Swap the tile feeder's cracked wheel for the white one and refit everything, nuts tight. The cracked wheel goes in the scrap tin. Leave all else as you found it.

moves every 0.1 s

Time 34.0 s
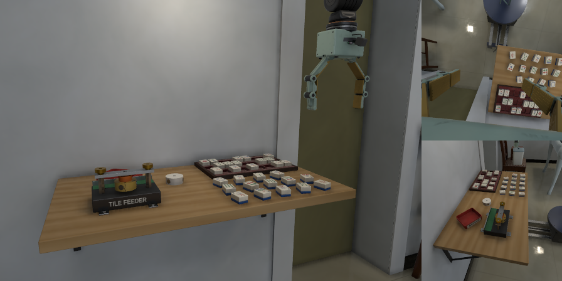C510 R602520499500600500406500466176e616330447

R500500500500500500460
R493501498500503500460
R482502494500507500460
R469503489500512500460
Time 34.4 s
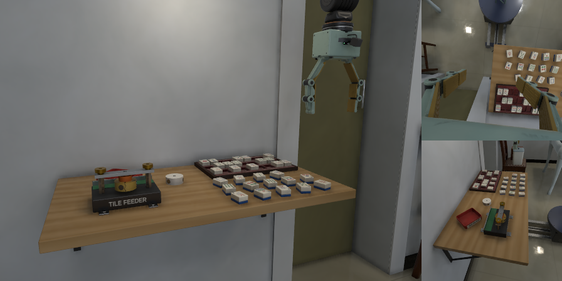C510 R597521497500600500404500473142e613331447

R458504486500516500460
R452505484500519500460
R449505483500519500460
R449505482500520501460
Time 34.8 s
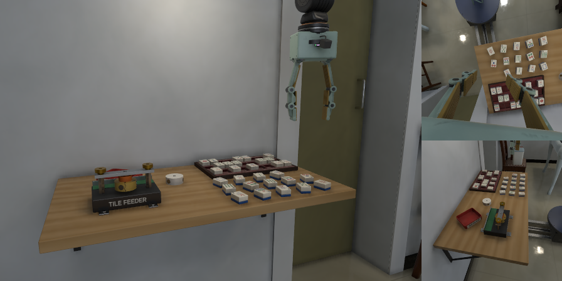C510 R575523491501600500400501501084e599332443

R449505482500520502460
R450505483500520502461
R449505483499520502500
R449506483499520502500
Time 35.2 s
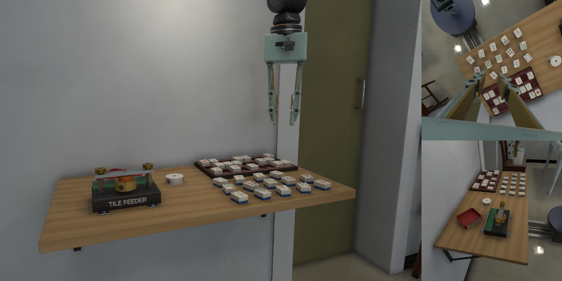C510 R553525484501600500405501532038e583335439

R449506483500520502500
R448505482500520502500
R449505482500520502500
R450505483499519502500
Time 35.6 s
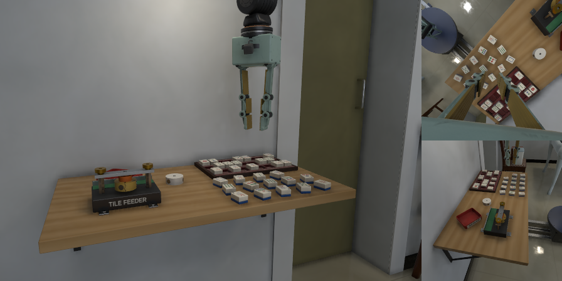C510 R531528477502600501419501559038e569339433

R449505483499519502500
R448505483500520502500
R449506483500520502500
R449505483500520502500
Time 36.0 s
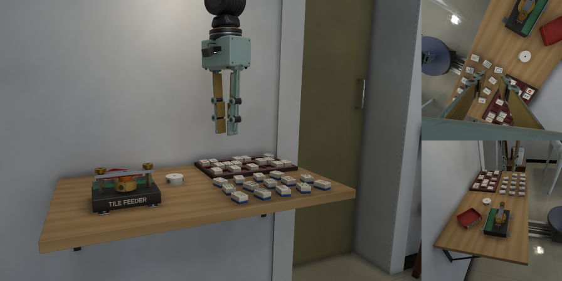C510 R509530470502600500440501580038e555345427

R449505483500520502500
R449506483500520502500
R450505483500520502500
R449506483500520502500
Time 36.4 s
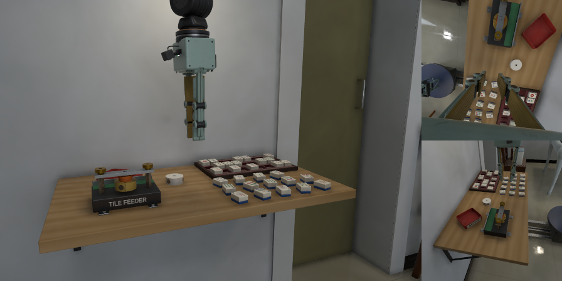C510 R486532463502600500468500595038e542352421

R448506483500520502500
R450506484500520502500
R452505484500519502500
R459504486500516502500
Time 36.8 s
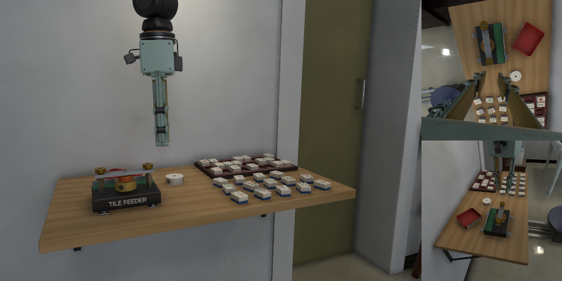C510 R465534456502600500497500600038e530360415

R470503491500511502500
R483502495500506502500
R493501499
hold
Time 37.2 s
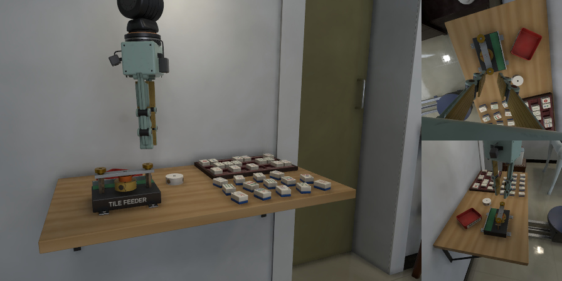C510 R458535454501600500505500600038e526364412

R501499501500500502500
hold
hold
R500500500
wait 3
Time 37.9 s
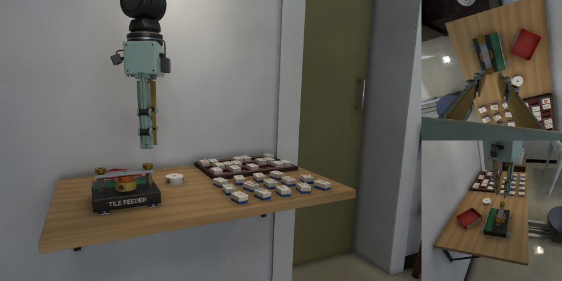C510 R458535454500600500505500600038e527363413

hold
hold
R499508499
R498517497
R497523496
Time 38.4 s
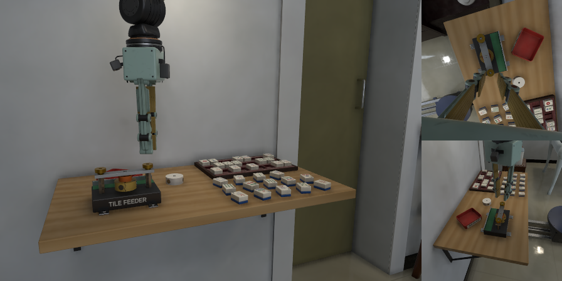C510 R458540454500600500505500600038e525366413

R498523496500499500500
R499520497
R499515498
R500510499
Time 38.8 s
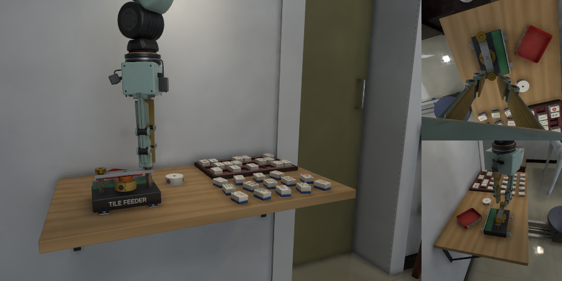C510 R457547453500600500504500600038e522372414

R500506500
R500504500
hold
R500501500
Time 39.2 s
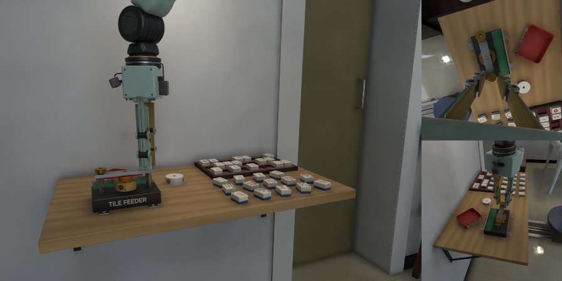C510 R457549453500600500504500600038e521373414

R500500500500500500476
hold
hold
hold
hold
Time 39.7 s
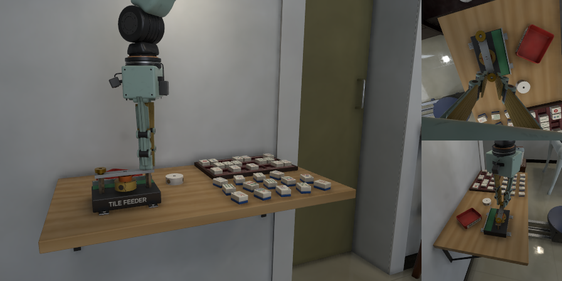C510 R457549453500600500504500600025e521373414

hold
hold
hold
R500500500500483500500
R500500500500466500500
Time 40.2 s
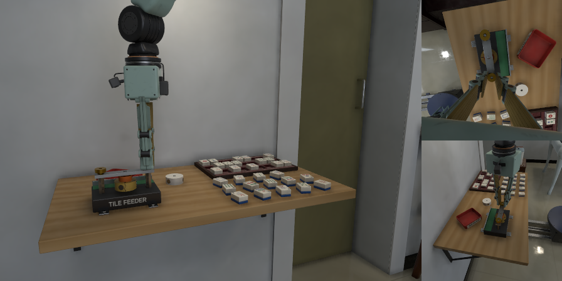C510 R457549453500600500486500599025e521373414

R500500500500460500500
R500500500500461500500
R500500500500461500500
R500500500500460500500
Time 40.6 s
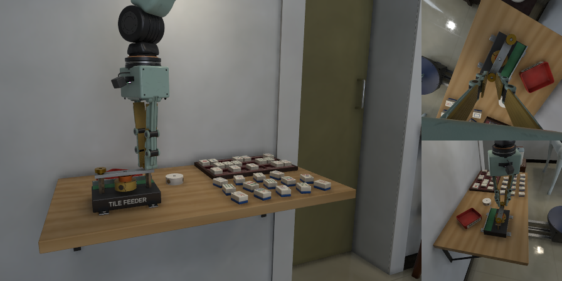C510 R457549453500600500432500574025e521373414

R500500500500460500500
R500500500500460500500
R500500500500460500500
R500500500500460500500
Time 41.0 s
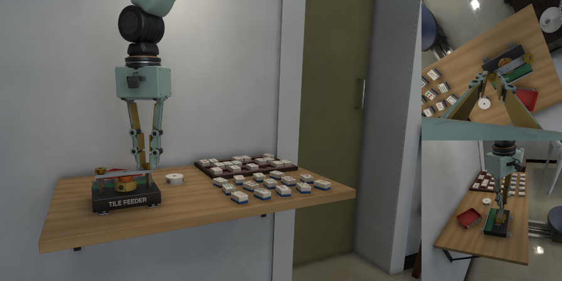C510 R457549453500600500402500522025e521373414

R500500500500460500500
R500500500500460500500
R500500500500460500500
R500500500500460500500
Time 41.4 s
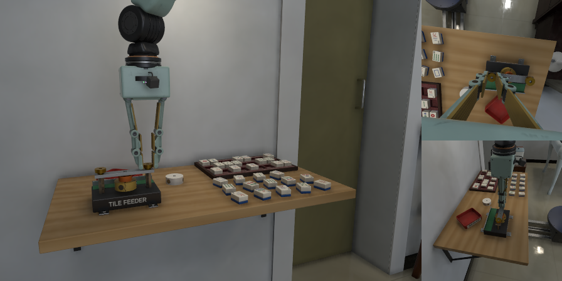C510 R457549453500600500408500461025e521373414

R500500500500460500500
R500500500500460500500
R500500500500460500500
R500500500500460500500
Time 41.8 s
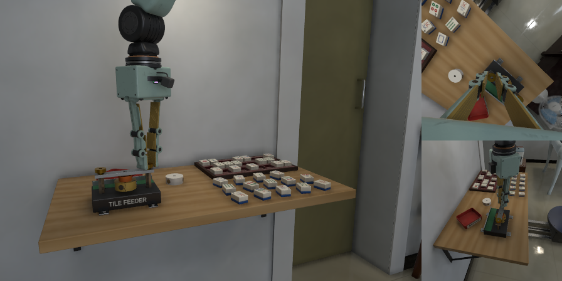C510 R457549453500600500446500416025e521373414

R500500500500460500500
R500500500500460500500
R500500500500460500500
R500500500500460500500
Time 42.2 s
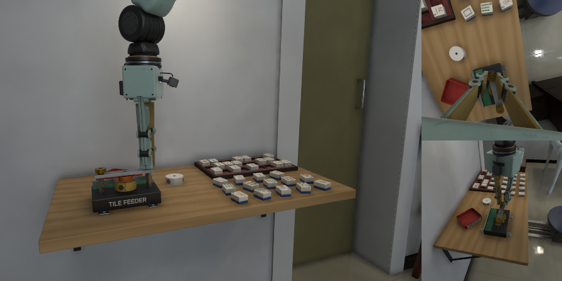C510 R457549453500600500505500400025e521373414

R500500500500460500500
R500500500500460500500
R500500500500460500500
R500500500500460500500
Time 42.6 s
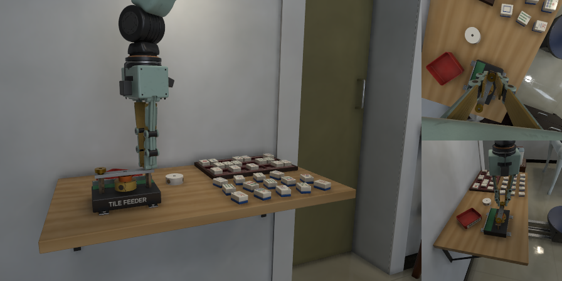C510 R457549453500600500561500421025e521373414

R500500500500460500500
R500500500500460500500
R500500500500460500500
R500500500500460500500
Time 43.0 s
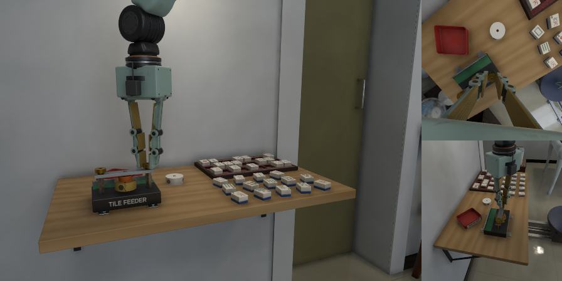C510 R457549453500600500595500470025e521373414

R500500500500460500500
R500500500500460500500
R500500500500460500500
R500500500500460500500
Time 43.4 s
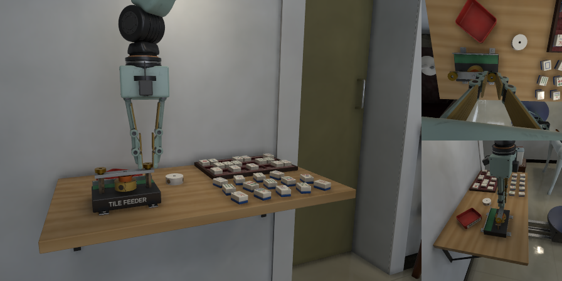C510 R457549453500600500595500530025e521373414

R500500500500461500500
R500500500500460500500
R500500500500471500500
R500500500500487500500
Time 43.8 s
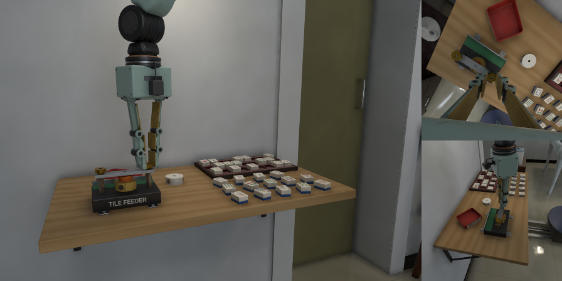C510 R457549453500600500570500571025e521373414

R500500500500497500500
hold
R500500500500500500513
hold
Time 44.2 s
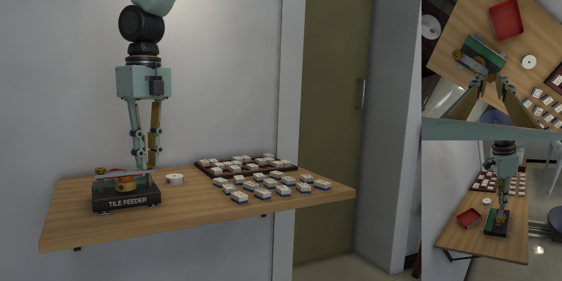C510 R457549453500600500569500572030e521373414

hold
hold
hold
R500500500500511500500
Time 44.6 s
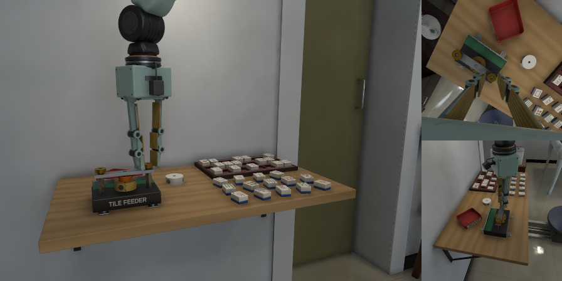C510 R457549453500600500571500571038e521373414

R500500500500527500500
R500500500500537500500
R500500500500540500500
R500500500500539500500
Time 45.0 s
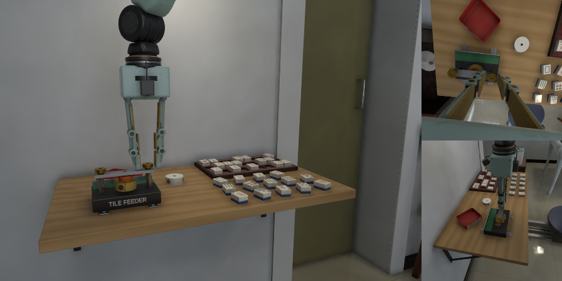C510 R457549453500600500597500523038e521373414

R500500500500539500500
R500500500500539500500
R500500500500540500500
R500500500500540500500
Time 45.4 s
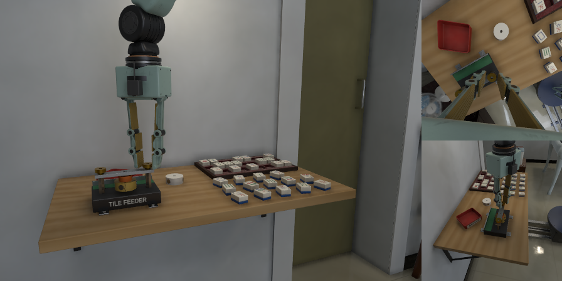C510 R457549453500600500593500464038e521373414

R500500500500540500500
R500500500500539500500
R500500500500539500500
R500500500500540500500
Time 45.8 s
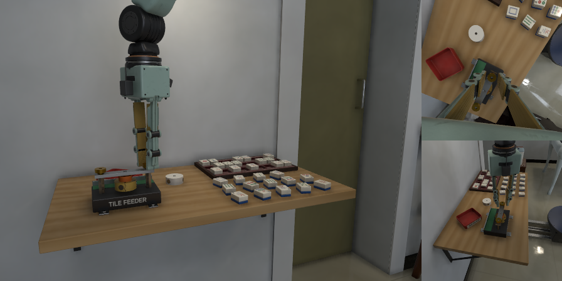C510 R457549453500600500556500417038e521373414

R500500500500539500500
R500500500500539500500
R500500500500540500500
R500500500500540500500
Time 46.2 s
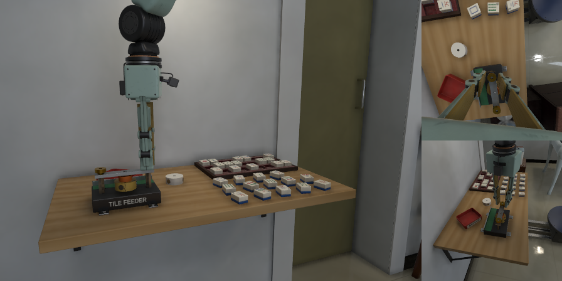C510 R457549453500600500499500400038e521373414

R500500500500539500500
R500500500500539500500
R500500500500539500500
R500500500500539500500
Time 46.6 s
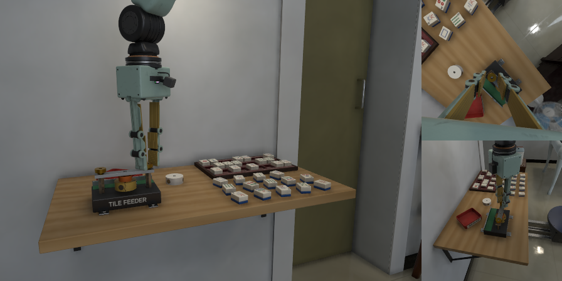C510 R457549453500600500443500418038e521373414

R500500500500539500500
R500500500499540500500
R500500500499540500500
R500500500500539500500
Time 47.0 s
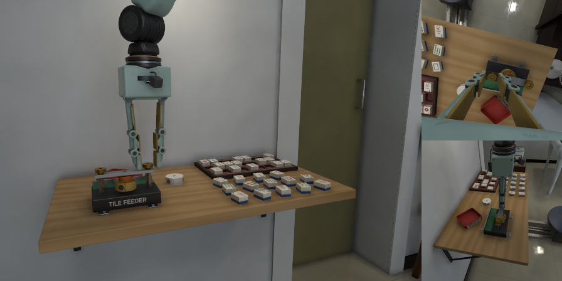C510 R457549453500600500409500458038e521373415

R500500499500539500500
R500500499500539500500
R500500500500540500500
R500500500500540500500
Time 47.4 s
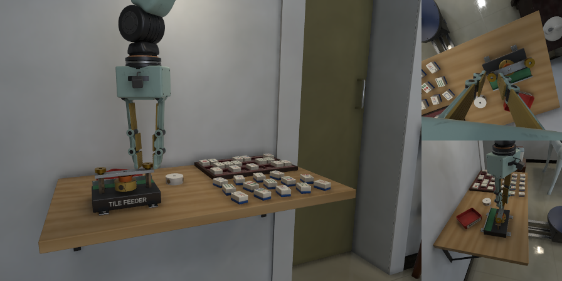C510 R457549453500600500403500525038e521373414

R500500500500540500500
R500500500500539500500
R500500500500539500500
R500500500500540500500
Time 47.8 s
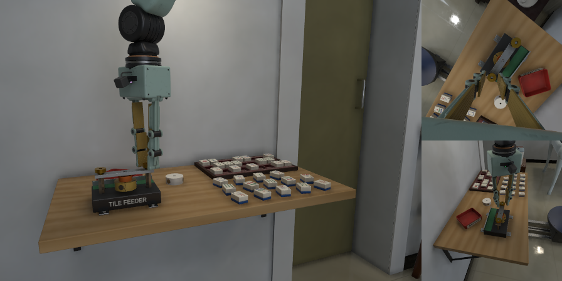C510 R457549453500600500434500575038e521373414

R500500500500540500500
R500500500500539500500
R500500500500539500500
R500500500500535500481
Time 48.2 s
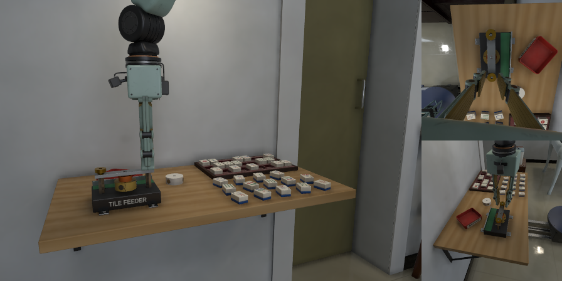C510 R457549453500600500481500598038e521373414

R500500500500519500500
hold
R500500500500500500500
hold
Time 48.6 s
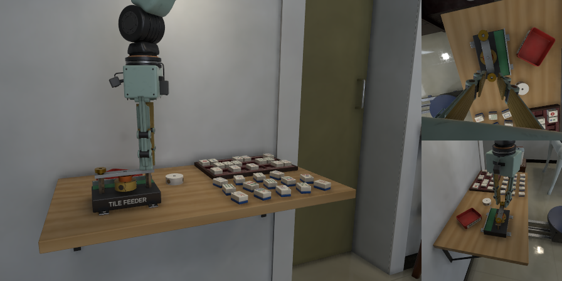C510 R457549453500600500498500600032e521373414

hold
hold
hold
R500500500500495500493
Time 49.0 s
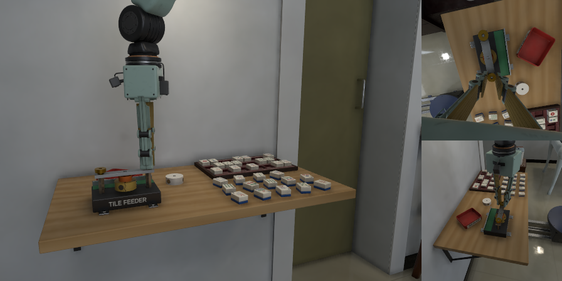C510 R457549453500600500497500600025e521373414

R500500500500480500504
R500500500500466500500
R500500500500461500500
R500500500500461500500
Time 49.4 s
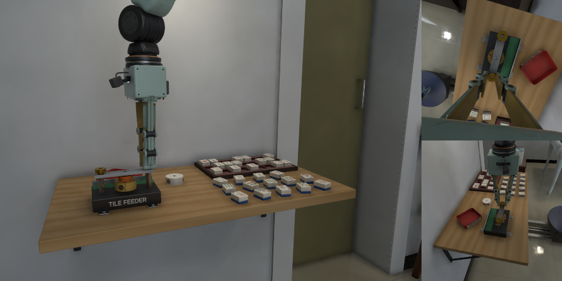C510 R457549453500600500450500587025e521373414

R500500500500461500500
R500500500500460500500
R500500500500460500500
R500500500500460500500
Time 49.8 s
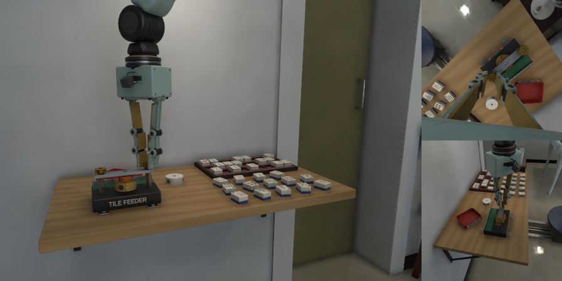C510 R457549453500600500410500543025e521373414

R500500500500461500500
R500500500500461500500
R500500500500460500500
R500500500500460500500
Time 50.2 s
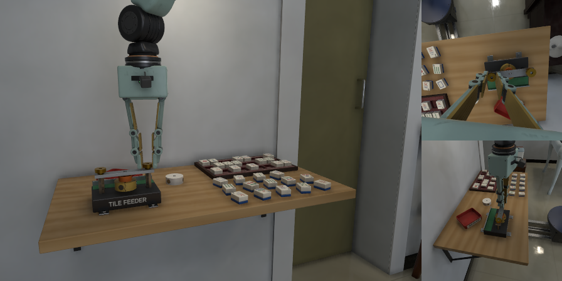C510 R457549453500600500401500484025e521373414

R500500500500461500500
R500500500500461500500
R500500500500460500500
R500500500500460500500
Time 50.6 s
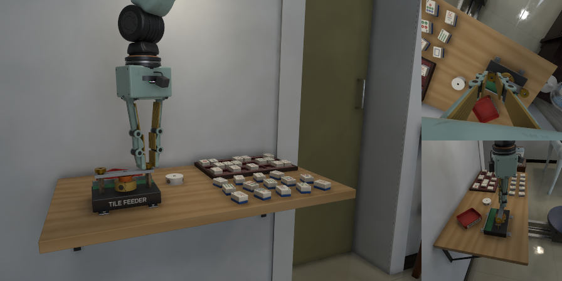C510 R457549453500600500428500431025e521373414

R500500500500461500500
R500500500500460500500
R500500500500460500500
R500500500500460500500
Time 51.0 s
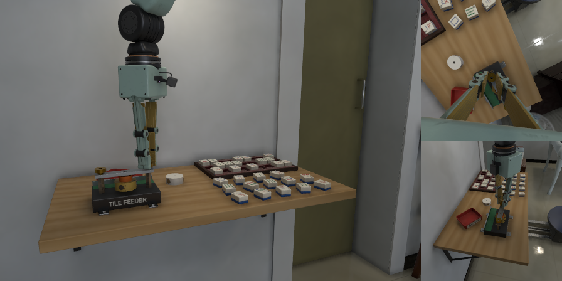C510 R457549453500600500480500402025e521373414

R500500500500461500500
R500500500500461500500
R500500500500461500500
R500500500500460500500
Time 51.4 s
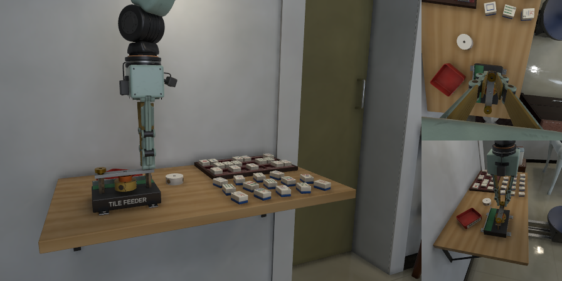C510 R457549453500600500539500408025e521373414

R500500500500460500500
R500500500500460500500
R500500500500461500500
R500500500500460500500
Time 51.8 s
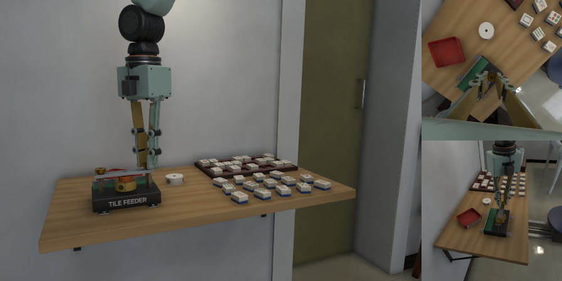C510 R457549453500600500585500447025e521373414

R500500500500460500500
R500500500500461500500
R500500500500461500500
R500500500500460500500
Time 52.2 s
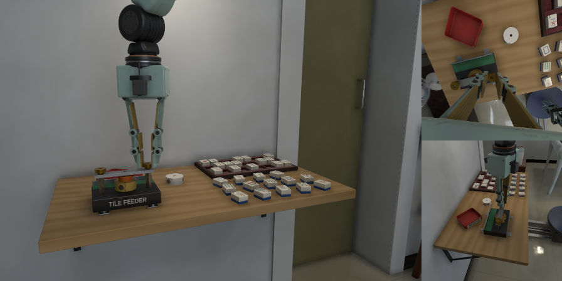C510 R457549453500600500600500504025e521373414

R500500500500460500500
R500500500500460500500
R500500500500461500500
R500500500500462500500
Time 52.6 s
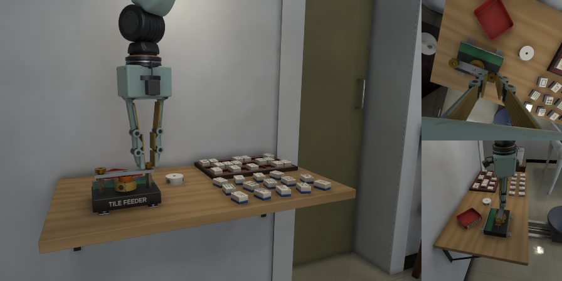C510 R457549453500600500580500560025e521373414

R500500500500474500500
R500500500500490500500
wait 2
R500500500500500500513
hold
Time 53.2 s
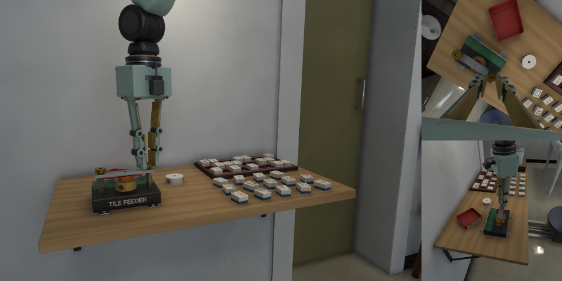C510 R457549453500600500569500572025e521373414

hold
hold
hold
hold
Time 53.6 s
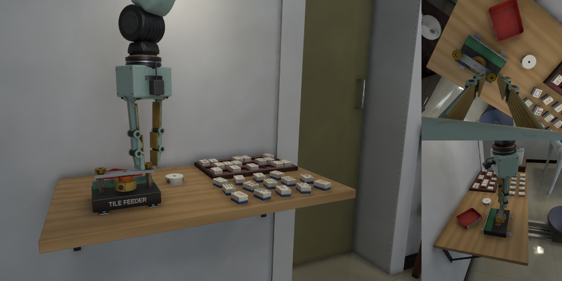C510 R457549453500600500569500572038e521373414

R500500500500506500500
R500500500500522500500
R500500500500535500500
R500500500500539500500
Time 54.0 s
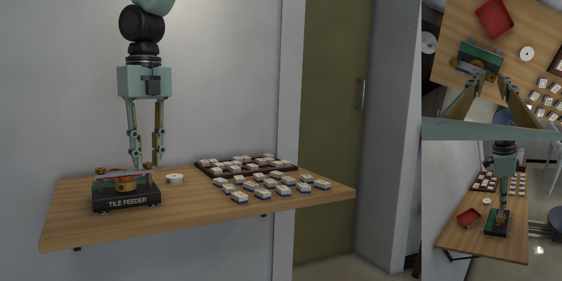C510 R457549453500600500587500549038e521373414

R500500500500539500500
R500500500500539500500
R500500500500540500500
R500500500500540500500
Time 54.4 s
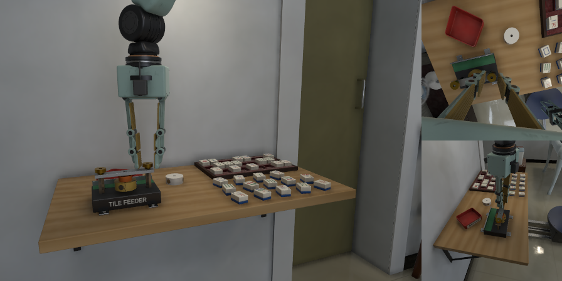C510 R457549453500600500600500491038e521373414

R500500500500540500500
R500499500500539500500
R500499500500539500500
R500500500500539500500
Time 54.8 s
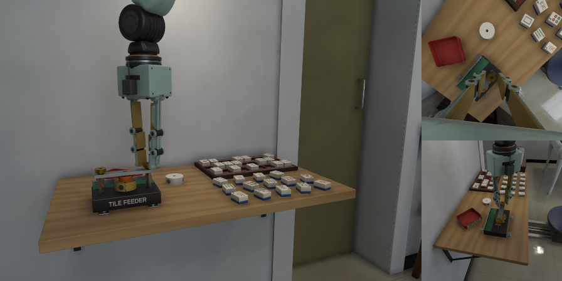C510 R457548453500600500576500436038e521372414

R500501500500539500500
R500500500500540500500
R500500500500540500500
R500500500500539500500
